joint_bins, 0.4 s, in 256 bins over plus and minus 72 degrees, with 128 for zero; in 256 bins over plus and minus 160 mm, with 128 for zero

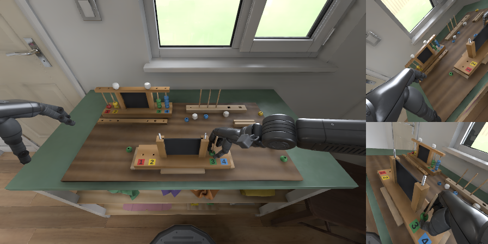R joints 120 58 -124 128 73 -30 55, 417 -110 58, -16 32 -93, 86 50 2, 10, tips 16 27 125, 16 60 126, 6 44 67, -10 42 60, -22 41 54. L joints 111 93 -67 133 97 -82 27, 355 333 223, 0 0 -100, -97 26 0, 96, tips 15 12 123, 21 -106 124, 4 -106 125, -13 -107 122, -28 -104 102. Torso joints 184. Base. Head 0 37. Camera 159 1 486, 69 0 -72, 0 -100 0

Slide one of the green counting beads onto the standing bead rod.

128 128 128 128 128 128 128 33 128 123 129 127 134 129 128 128 128 128 128 128 128 128 128 128 128 128 128 128 128 128 255 128 128 128 128 128 128 128 128 128 128 128 128 128 128 128 128 128 128 128 128 128
